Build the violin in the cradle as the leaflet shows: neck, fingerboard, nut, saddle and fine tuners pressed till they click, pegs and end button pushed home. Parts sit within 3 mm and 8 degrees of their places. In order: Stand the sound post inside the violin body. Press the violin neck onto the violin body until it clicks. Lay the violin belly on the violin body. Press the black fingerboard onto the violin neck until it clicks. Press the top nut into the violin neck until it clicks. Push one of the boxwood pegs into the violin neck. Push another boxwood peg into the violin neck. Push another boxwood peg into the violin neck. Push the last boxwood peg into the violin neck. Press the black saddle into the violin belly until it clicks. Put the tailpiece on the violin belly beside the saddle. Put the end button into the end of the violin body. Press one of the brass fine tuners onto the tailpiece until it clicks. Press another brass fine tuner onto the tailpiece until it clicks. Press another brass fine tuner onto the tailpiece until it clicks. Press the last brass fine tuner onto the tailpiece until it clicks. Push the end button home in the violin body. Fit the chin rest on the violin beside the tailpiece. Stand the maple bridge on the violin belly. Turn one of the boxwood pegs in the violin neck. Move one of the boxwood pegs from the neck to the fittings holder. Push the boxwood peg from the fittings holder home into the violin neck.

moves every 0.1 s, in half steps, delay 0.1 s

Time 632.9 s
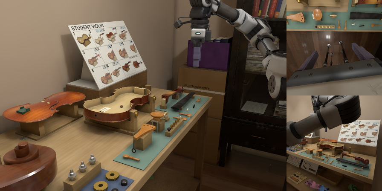C519 R550551499499600500526500596110e623525542

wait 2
R500502500e501496502
Re502490504
Re503486505
Re503484507
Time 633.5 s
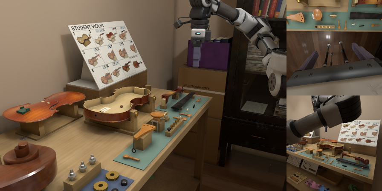C519 R550551499500600500526500596110e623524542

Re503482507
Re505480506
Re505482506
Re503484505
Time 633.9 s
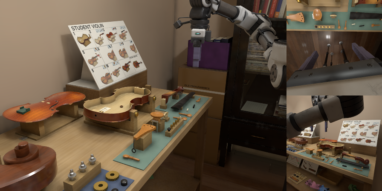C519 R550551499499600500526500596110e624521544

R500498500e502488504
Re501492502
hold
hold
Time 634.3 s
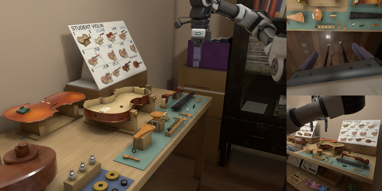C519 R550551499500600500526500596110e624518545

hold
hold
R498514501500510500460
R496530502500522500460
R493546503500538500460
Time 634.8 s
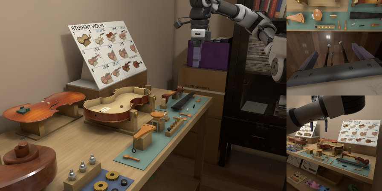C519 R550552499499600500529500596110e624518545

R488556503500552500500
R486560504500562500460
R486560504500564500460e503488496
R486562504500564500460e498488496
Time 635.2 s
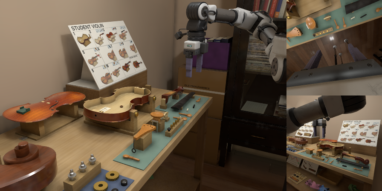C519 R548564500500600500561500579079e625518545

R486562504500564500460e495492498
R485560505499564503470
R485560505501564502500
R486562504500564500500
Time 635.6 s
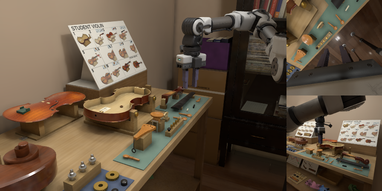C519 R544578501500600500591500541027e624516544

R484560503500564500500e481524511
R485560505500564500500e478542515
R485560505500564500500e476538511
R485558505501560502500e481524507
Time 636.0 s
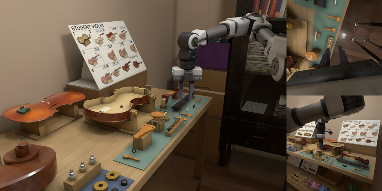C519 R541591502500600500600500494026e619520546

R485550505501554502500e482516504
R489536505500540500500e485506501
R492524502500526500500e489504501
R496510500
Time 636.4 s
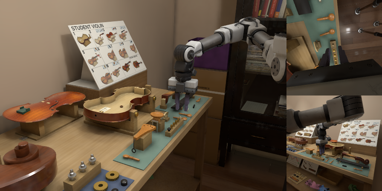C519 R538602503500600500590500457026e615524547

R498502501500504500500
hold
R500500500
R500504500
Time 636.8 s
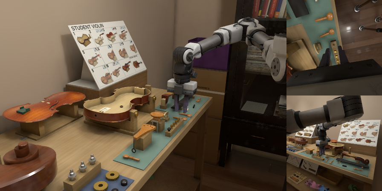C519 R538603503500600500587500451026e614524547

R501520502
R499534503
R499538503
R498532501
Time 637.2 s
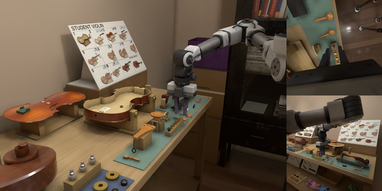C519 R538607503500600500587500451026e614526547

R500518500
hold
hold
R500500500501500502474
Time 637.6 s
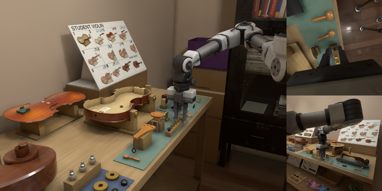C519 R537612504500600500587500451026e613529547

hold
hold
hold
hold
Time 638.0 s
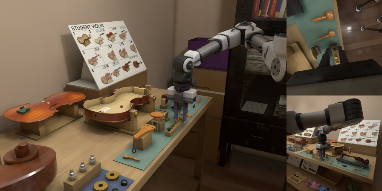C519 R537612504499600500587501451020e613529547

hold
hold
hold
R500484500
R498466501
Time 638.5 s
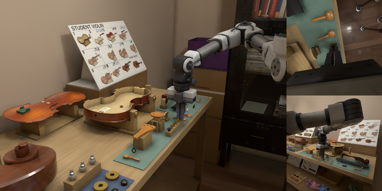C519 R537612504499600500587501451005e613529547

R489448501
R472438502
R449434504
R430434507
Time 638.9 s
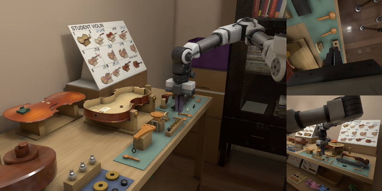C519 R535601504499600500587501451005e613524546

R419440507
R412446506
R409452508
R404458508
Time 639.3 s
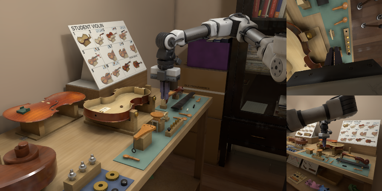C519 R518588505499600500587500451005e600519543

R402466509
R400476508
R398490508
R400506509
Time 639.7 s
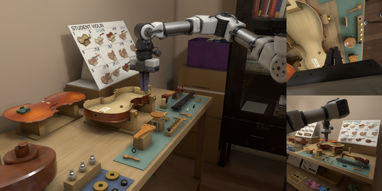C519 R497580506500600500587500451005e582519537

R413526508
R432542506503500501500
R458544504
R479534503
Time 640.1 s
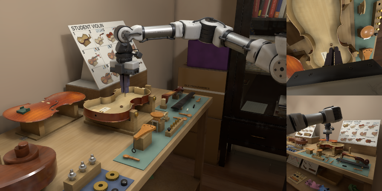C519 R478584507500600500587500451005e566525528

R492518502
hold
R500502500
hold
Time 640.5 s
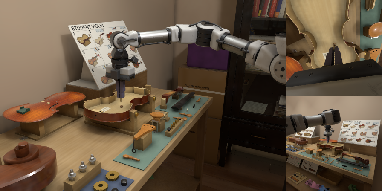C519 R475589507499600500587501451005e564527527

hold
hold
R502512499
R502522499
R502522499
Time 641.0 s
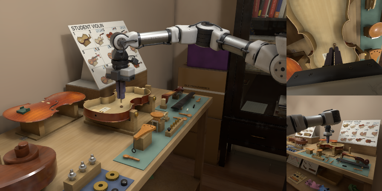C519 R476591507499600500587501451005e564528527

R500514500
R500510500
R500508500
R500508500
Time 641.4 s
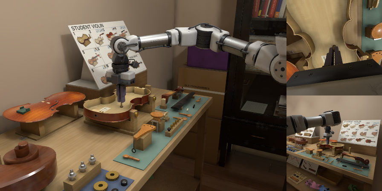C519 R476594507499600501587501451005e564529528

R500506500
R500504500
hold
hold
R500500500500500500511
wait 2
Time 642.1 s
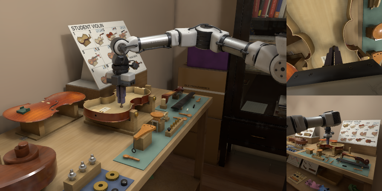C519 R476595507499600501587501451005e564530528

hold
hold
hold
R500492500
R501476502
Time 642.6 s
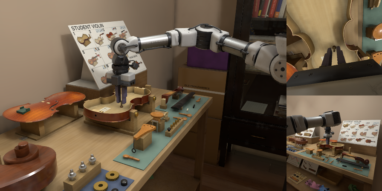C519 R476595507499600501587501451016e564530528

R515464513500500500536
R538462533
R558466552
R569472562
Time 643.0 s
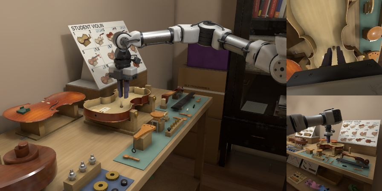C519 R479588511499600501587501451017e568526530

R574480567
R576486568
R576490568
R576496568
